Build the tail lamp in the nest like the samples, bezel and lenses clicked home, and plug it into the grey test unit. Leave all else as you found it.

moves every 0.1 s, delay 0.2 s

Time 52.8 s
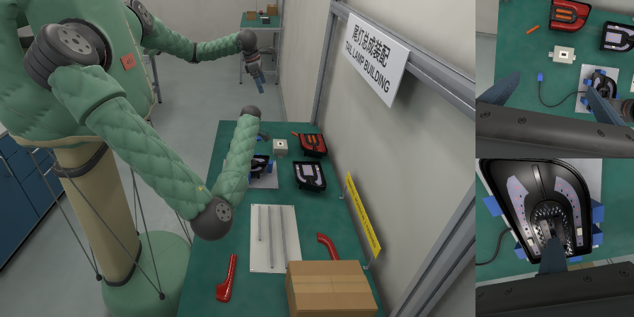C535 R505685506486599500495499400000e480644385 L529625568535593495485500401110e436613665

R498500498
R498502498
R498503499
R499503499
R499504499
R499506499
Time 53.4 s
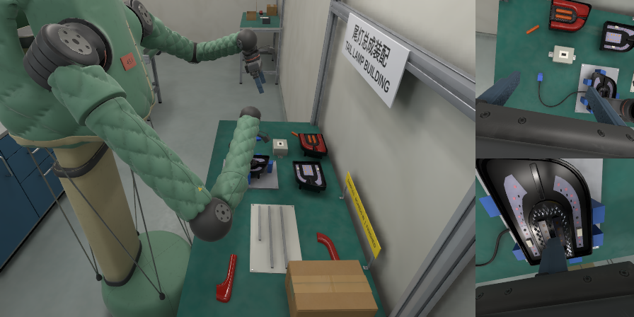C535 R505686506486599500495499400000e480644385 L529625567535593495485500401110e436613665

R498509499
R498512499
R498515499
R498517499
hold
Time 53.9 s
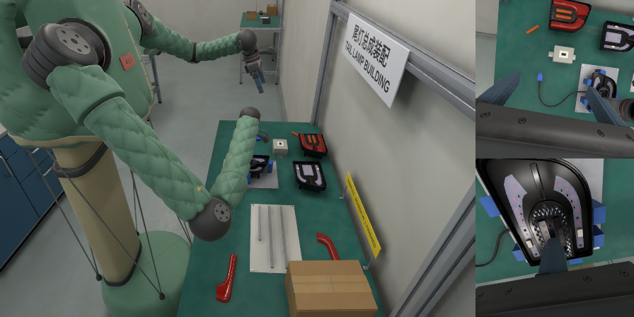C535 R505686506487599500495500400000e480644385 L529625567535593495485500401110e436613664

hold
R498508499
R498499498
R498489497
R496479493500501499500
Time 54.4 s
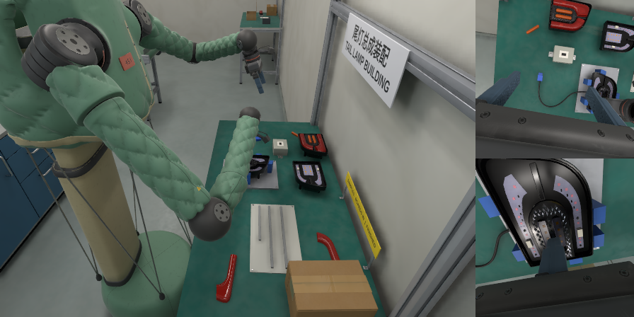C535 R505686506486599500495499400000e480644385 L529626568535593494485500401110e436613664

R490474479499502497500e510478480
R484477462497504495528e505473464
R481484447496507492500
R479492439495510489500
R479498436494512486500
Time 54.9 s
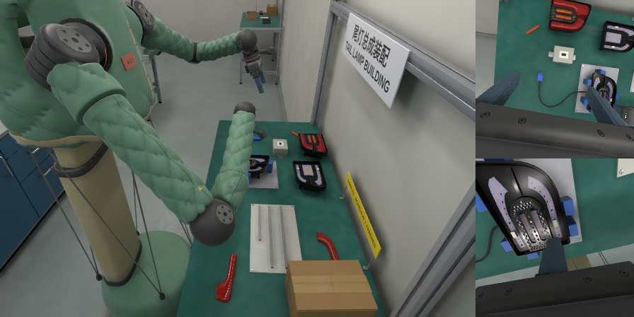C535 R499676491494600497488496401008e479636370 L529625567535593494485500401110e436612665

R479502436493513484500
R478506436493514483500
R479508437495513483500
R479512436496513483500
R479516439497511485500
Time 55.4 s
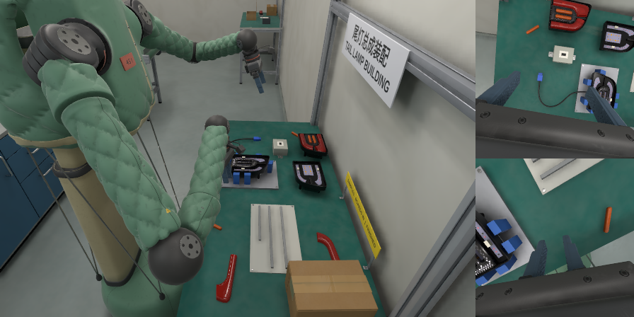C535 R488678457521597485463494407028e459629341 L529625568535593494485500401110e436612665

R480522443497509487500
R483526452498507490500
R488525469499504494500
R494521483499502497500
R498512494
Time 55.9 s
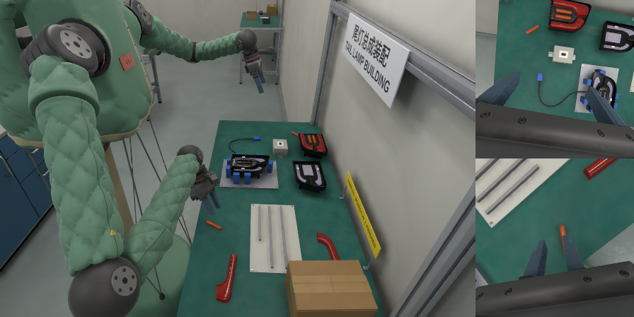C535 R479690430538590477448500414028e436621321 L529625567535593495485500401110e436612665

R499503499500500499500
hold
hold
R500504500500501500500
R501509500
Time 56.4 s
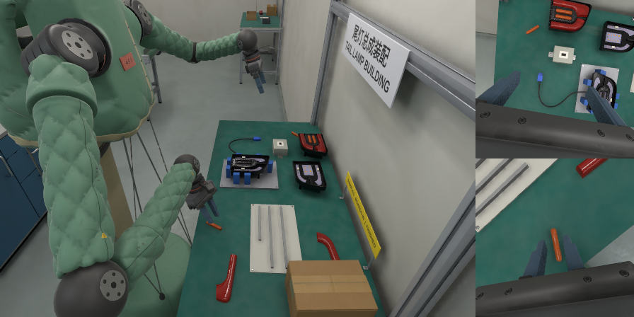C535 R479693429539589476448500415028e434621320 L529625567535593495485500401110e436612665

R501511500
R500511500
R499510500
R499508499
R499505499
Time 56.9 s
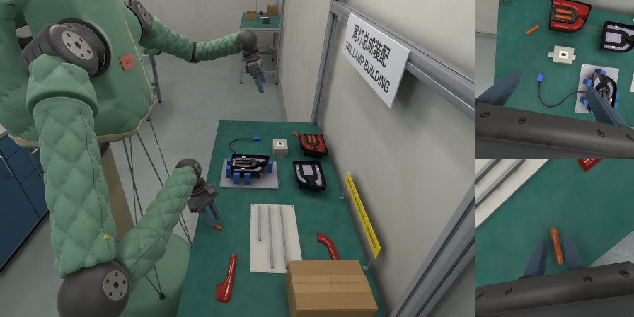C535 R480699429539589476447500415028e434623322 L529625567535593495485500401110e436612665

R499503499
hold
R499500500
hold
R499499500500500500472
R499499499
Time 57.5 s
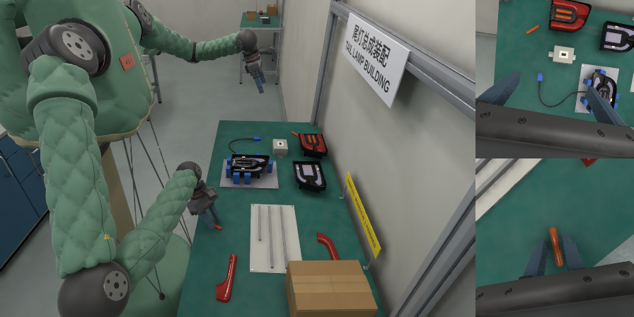C535 R480701429539589476447500415028e434624322 L529625567535593495485500401110e436612665

hold
hold
hold
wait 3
R499488500
R500476503501499500500
